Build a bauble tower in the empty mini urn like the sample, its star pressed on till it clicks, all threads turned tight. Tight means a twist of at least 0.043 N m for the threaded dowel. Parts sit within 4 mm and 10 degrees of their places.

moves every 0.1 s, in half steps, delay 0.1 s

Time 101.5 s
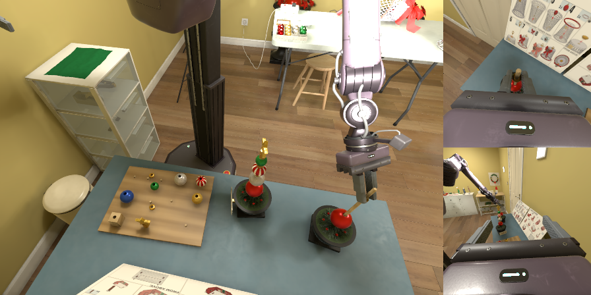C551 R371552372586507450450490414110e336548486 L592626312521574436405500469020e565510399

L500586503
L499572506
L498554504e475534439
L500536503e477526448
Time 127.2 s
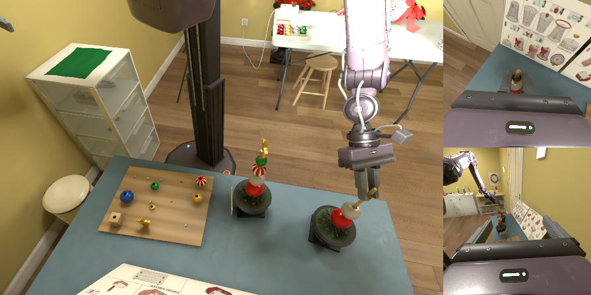C551 R371552372586507450450490414110e336548486 L592623312516571431403500477020e555504379

L498550504
L501532504
L501518504500500500512
L499508506
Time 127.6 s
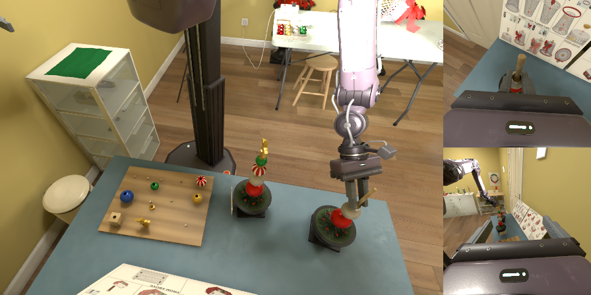C551 R371552372586507450450490414110e336548486 L592634312516571431403500477020e556514375

hold
hold
L501500504500500500500
hold
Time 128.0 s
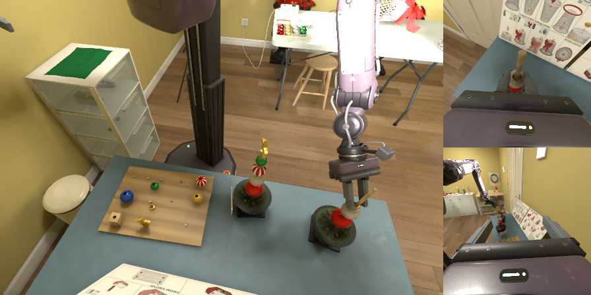C551 R371552372586507450450490414110e336548486 L592635312516571431403500477032e556516375

hold
hold
L495490516
L490482534
L486474555500502500500
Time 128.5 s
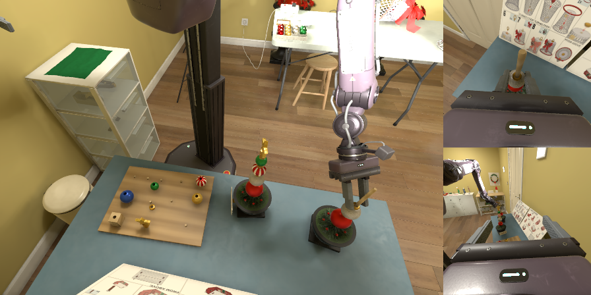C551 R371553372586507450450490414110e336548486 L591634313516571431403500477032e556515375

L474474566500504500500e500466517
L454488566500512500500
L437508560500520500500
L423522558500528500500
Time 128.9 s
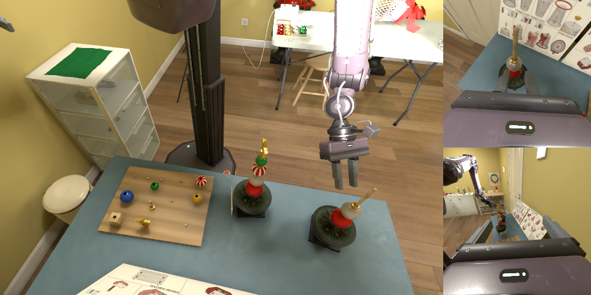C551 R371552373586507450450490414110e336548486 L585630326513571431402501481032e555508377

L413530558500532500500
L409532559500532500500
L410532560500532500521
L408532557501532502500
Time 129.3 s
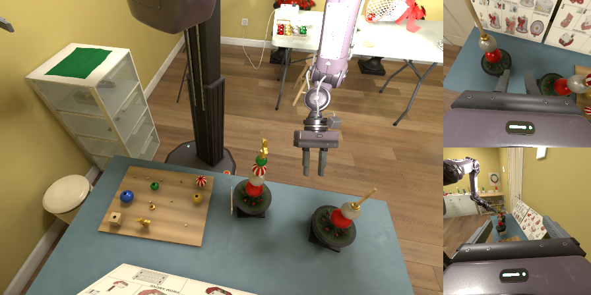C551 R371552372586507450450490414110e336548486 L567636338498571430400501504032e555515374

L406534554501530502500
L405536549500530500500
L404536545500532500500
L402536539500530500500
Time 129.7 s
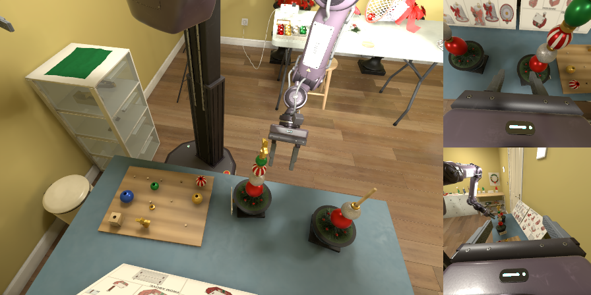C551 R371552373586507450450490414110e336548486 L546644350482572433404501527053e555525371

L401538537502528499500
L401542530502528499500
L402544524501528502500
L402546519501526502500
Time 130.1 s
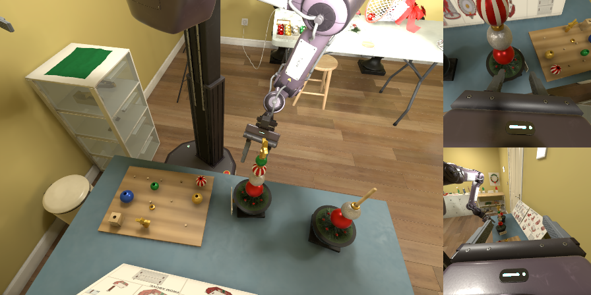C551 R371552372586507450450490414110e336548486 L525653357468573439412501547053e554536370

L405550512500524500500
L406552506502522499500
L406552504502522499500e469550485
L414548503500520500500
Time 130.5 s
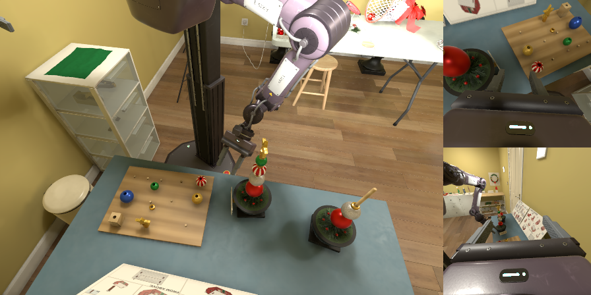C551 R371552372586507450450490414110e336548486 L503664359457573446422501563053e550547368

L424542501500516500500
L445530503502512499500
L465518503502508499500
L485508503500504500500
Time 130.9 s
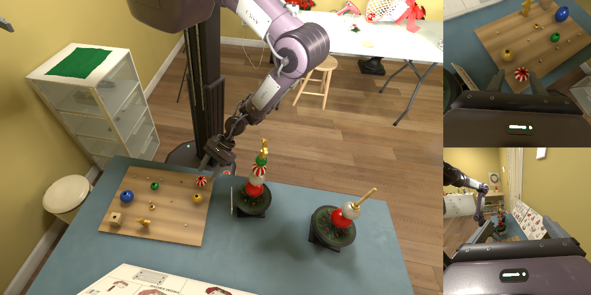C551 R371553372586507450450490414110e336548486 L487674359451573453431501572053e544557366

hold
hold
hold
hold
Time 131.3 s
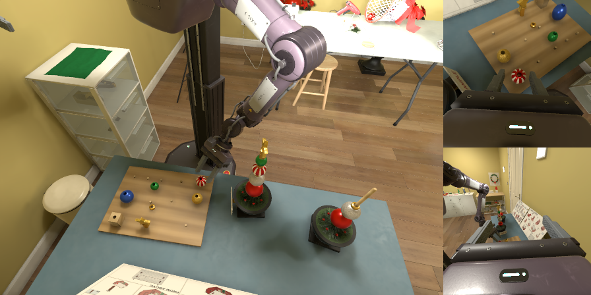C551 R371552373586507450450490414110e336548486 L485675359450573454432501574053e543558366

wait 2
L494512499
L489528498
L486536498
L487538499
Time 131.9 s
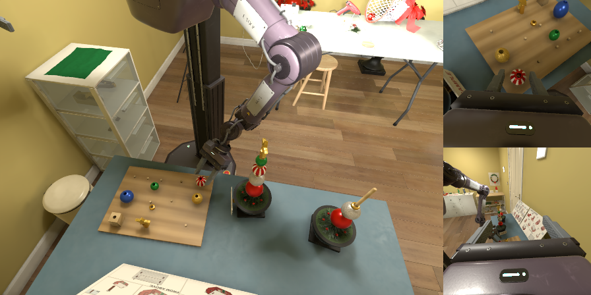C551 R371552373586507450450490414110e336548486 L483679359450573453432501574053e541561366

L493530500
L498520501
L501510502
L500502503
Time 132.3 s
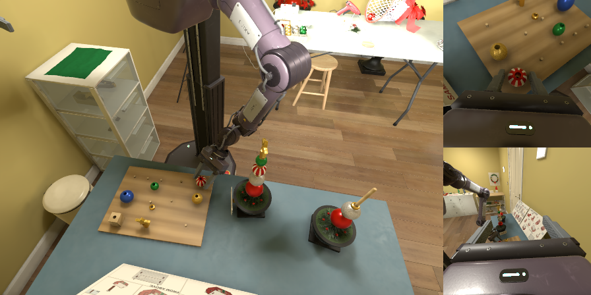C551 R371552373586507450450490414110e336548486 L482685358450573453432501574053e538566367

hold
L498498501500500500484
hold
L501498502
hold
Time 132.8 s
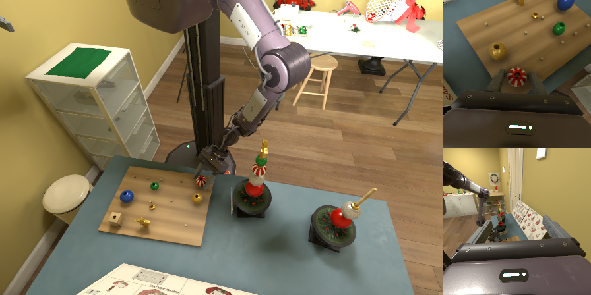C551 R371553373586507450450490414110e336548486 L481685358450573454432501574053e538567367

hold
hold
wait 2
L501484502
L501464502
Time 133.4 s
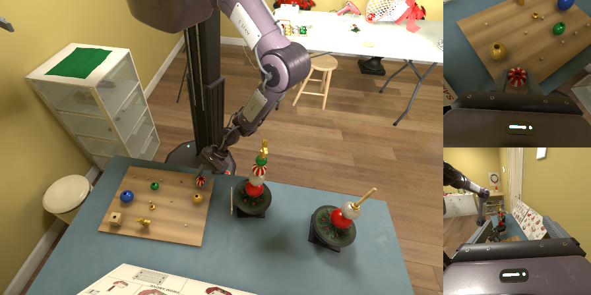C551 R371552373586507450450490414110e336548486 L481685358450573454432501574039e538567367

L510444500
L524430502500498500500
L551432505500494500500
L575440505500492503500
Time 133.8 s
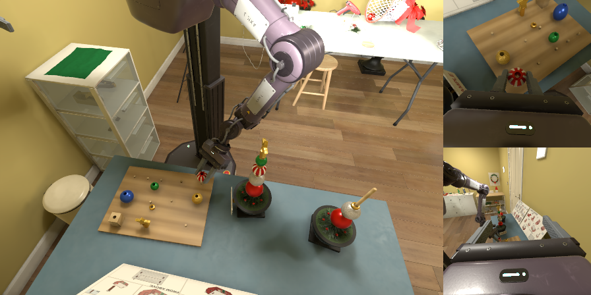C551 R371553372586507450450490414110e336548486 L484674358451574453432501573039e543557366

L590448504500490503500
L594450503500490500500
L596450502500490500500
L596450500500488500500
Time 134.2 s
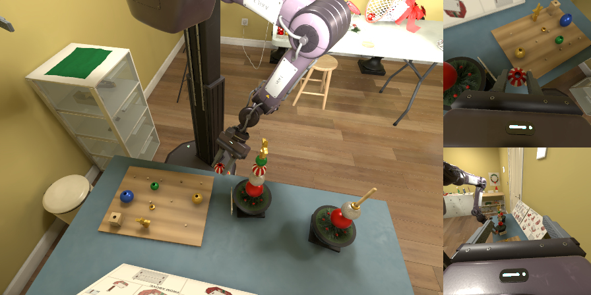C551 R371552373586507450450490414110e336548486 L502662359454573450427500568039e551543368

L595450498500486500500
L591448493498484501500
L591444489498482501500
L589442480499480498500e508436514
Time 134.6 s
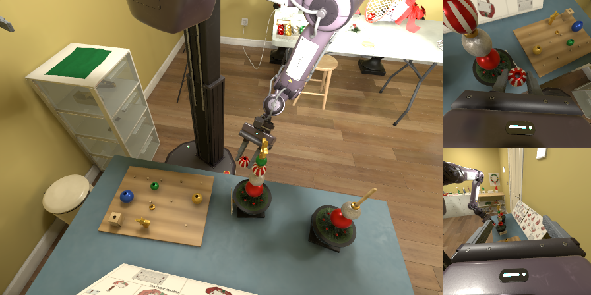C551 R371552372586507450450490414110e336548486 L523651358459573446420500560039e554531370

L586440472499476498500e508434521
L581438466500472500500
L577436459500468500500
L571434451498466501500
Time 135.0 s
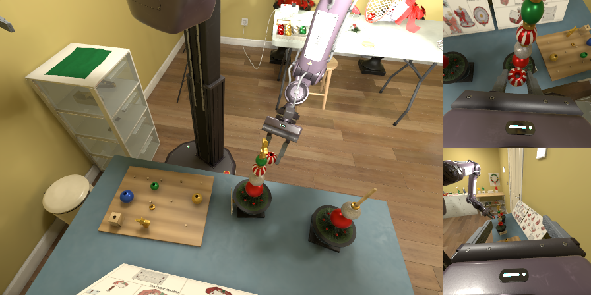C551 R371553372586507450450490414110e336548486 L542638351470573439410500544039e556516374

L570436447500466500500
L570436447500464500500
L567434446499464498500
L568432448499464498500
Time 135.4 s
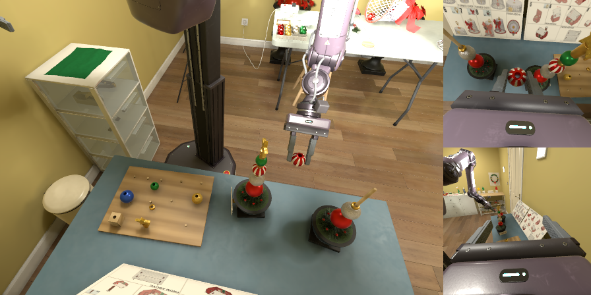C551 R371552372586507450450490414110e336548486 L558624339487573433402500519039e553500380

L568432448500464500500
L568434448500464500500
L570442447500464500500
L572452446500466500500
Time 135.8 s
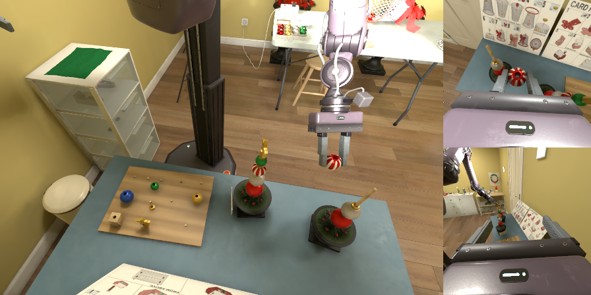C551 R371552372586507450450490414110e336548486 L573609327506573432400500492039e548487386

L568476448500474500500
L564498451499480498500
L547512463499488498500
L531514478500494500500
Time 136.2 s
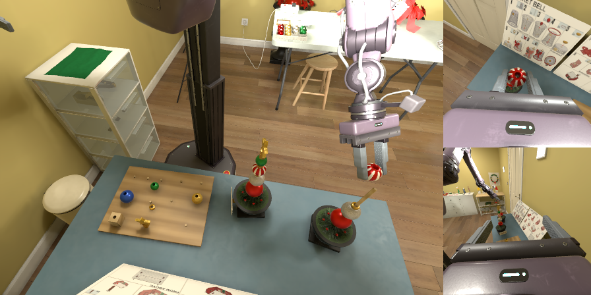C551 R371552372586507450450490414110e336548486 L588604315520573435404500472039e548487386

L513506493
L501498502
hold
hold
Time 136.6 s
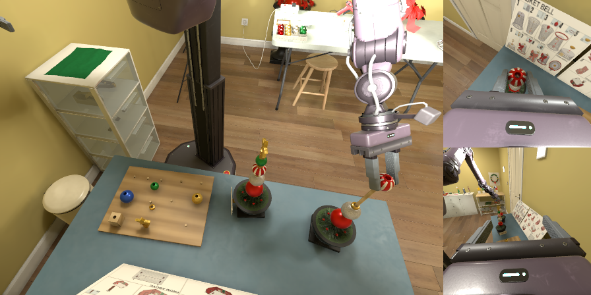C551 R371552372586507450450490414110e336548486 L592606312521573435405500469039e549490384

hold
hold
L501500504
L501500504
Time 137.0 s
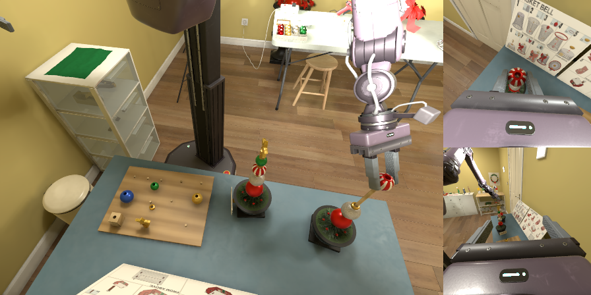C551 R371553372586507450450490414110e336548486 L592606312521573435405500469039e549490384

hold
hold
L497506502
L497514502
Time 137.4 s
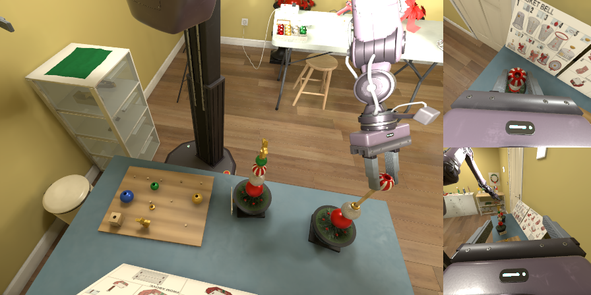C551 R371552373586507450450490414110e336548486 L592606312521573435405500469039e549490384

L497520502
L500522503
L500532503
L500546503
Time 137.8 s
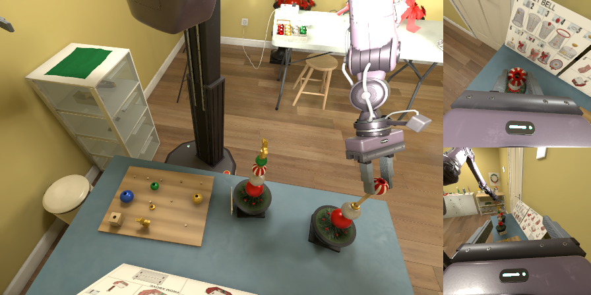C551 R371552372586507450450490414110e336548486 L592611311521573435405500469039e551493382

L500560503
L499568506
L500558503
L500542503
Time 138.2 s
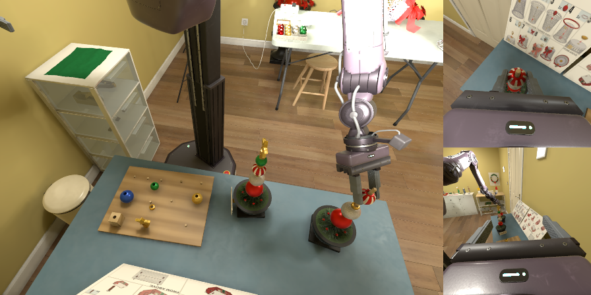C551 R371552372586507450450490414110e336548486 L592625312521573435405500469039e553503378

L499526506
L499516506500498500514
hold
L500500503500500500500
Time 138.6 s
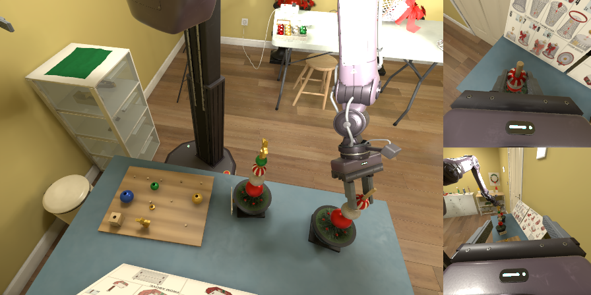C551 R371552372586507450450490414110e336548486 L592631312522573436405500468039e554510375

hold
hold
hold
hold
hold
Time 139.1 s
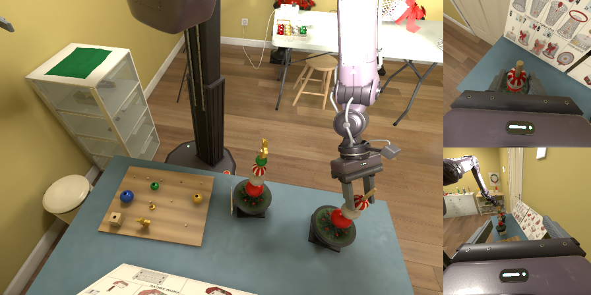C551 R371552372586507450450490414110e336548486 L592631312522573436405500469053e554510375

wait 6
L494490519
L489482535
L479476557
L469480570e497468517
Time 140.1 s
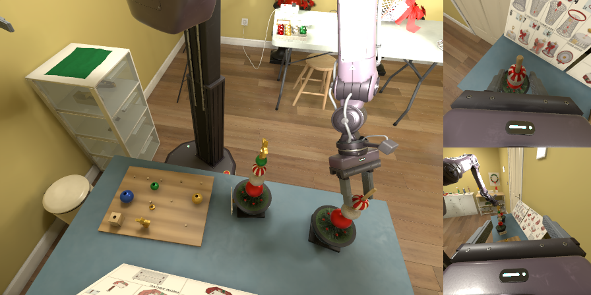C551 R371552372586507450450490414110e336548486 L591629315522573436405500469053e554507376

L454504573500502500500e501488509
L441530572500504500500
L434548570500504500500
L435554567500504500500
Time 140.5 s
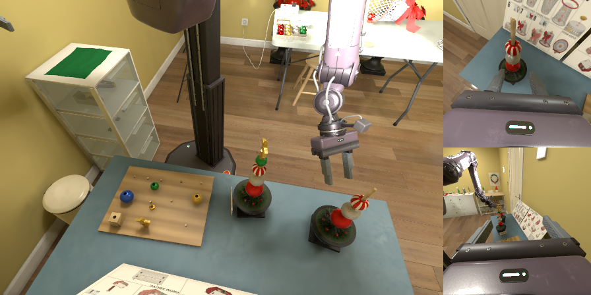C551 R371552373586507450450490414110e336548486 L581630330521573435405501470053e554504378

L434556565500504500500
L431554568500506500500
L425552564
L421552558501504502500
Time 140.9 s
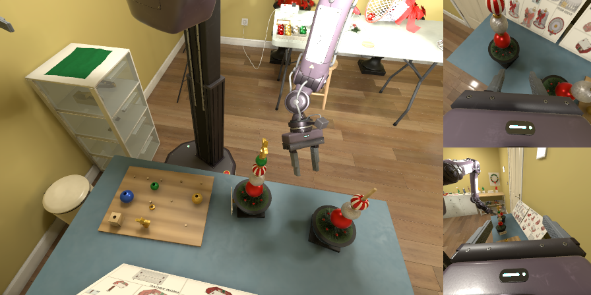C551 R371552372586507450450490414110e336548486 L566642344519574435404501473053e555517373

L414548545501506502500
L410544536500506500479
L402538522500504500500
L397532508500504500500
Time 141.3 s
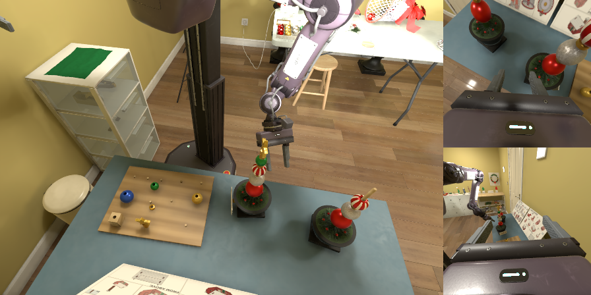C551 R371552373586507450450490414110e336548486 L547653354516574435403501477053e554534370

L394524493500506500500
L394516480
L397510471500504500500
L400506464501506502500
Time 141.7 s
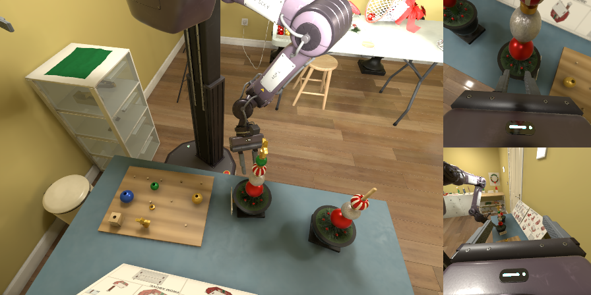C551 R371552372586507450450490414110e336548486 L524659353514574435402501480032e550546368

L400504461
L399504462500504500500e473526483
L398508465500504500500e469528481
L396510469501504502500
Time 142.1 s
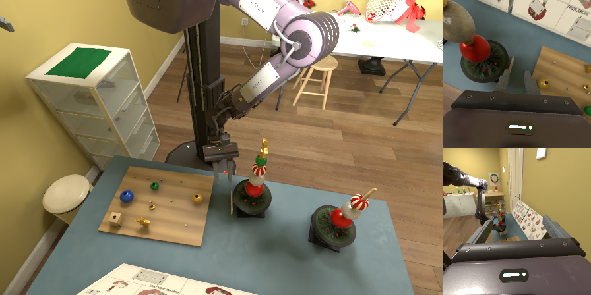C551 R371552373586507450450490414110e336548486 L502661344512575435401501483032e546551365

L396512476501504502500
L397516481500504500500
L398520485500504500500
L396524489501504502500
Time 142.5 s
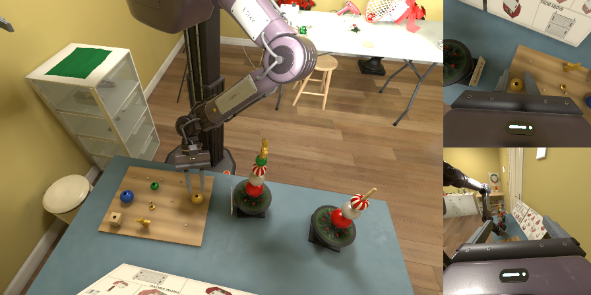C551 R371552372586507450450490414110e336548486 L479664337510575434401501486032e537561363

L396526494501504502500
L397528498500504500500
L401528500500504500500
L411528503501504502500
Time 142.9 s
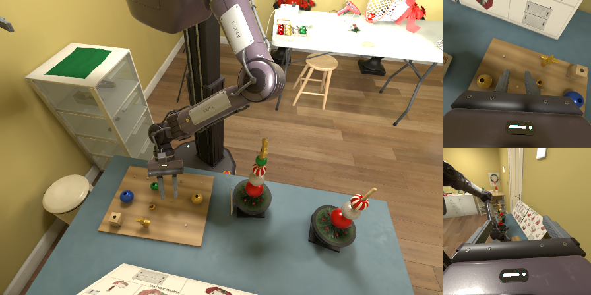C551 R371552373586507450450490414110e336548486 L456670335508575434401501489032e524575364

L433522507
L457514506500502500500
L481506504
hold
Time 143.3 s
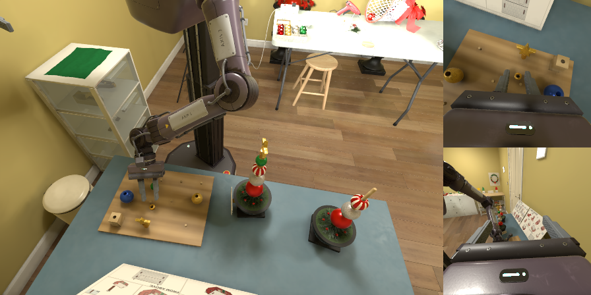C551 R370553373586507450450490414110e336548486 L440675336507575435400501490032e511583366

hold
hold
hold
hold
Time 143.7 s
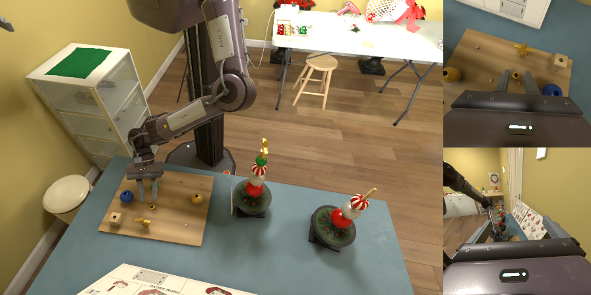C551 R371552373586507450450490414110e336548486 L439676336507575435400501491032e511583366

hold
L502500499
hold
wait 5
L504512495
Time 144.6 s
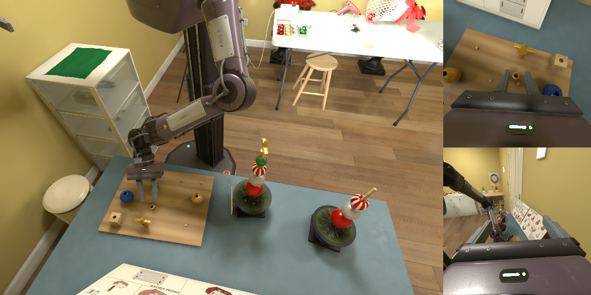C551 R371552373586507450450490414110e336548486 L439676335507575435400501491032e511583366

L506526491
L505536489
L505536489
L503530493
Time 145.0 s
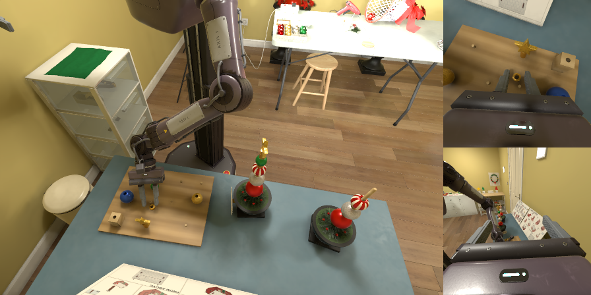C551 R371552373586507450450490414110e336548486 L440682333507575435400501491032e509585367

L502520499
L501510502
hold
L503498500
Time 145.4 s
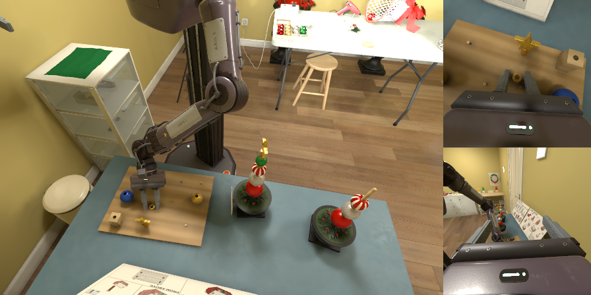C551 R371552373586507450450490414110e336548486 L440686333506575435400501491032e506586368

L503498500500500500486
hold
hold
hold
hold
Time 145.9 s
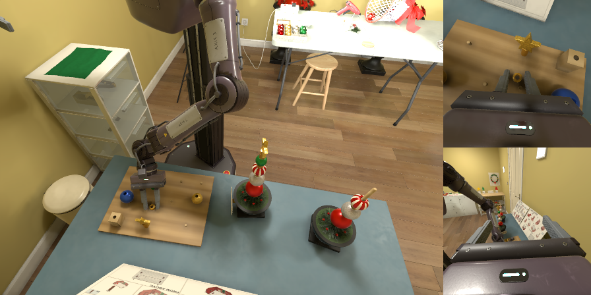C551 R371553373586507450450490414110e336548486 L440686333507575435400501491032e506586368

hold
hold
hold
L501482502
L503462500
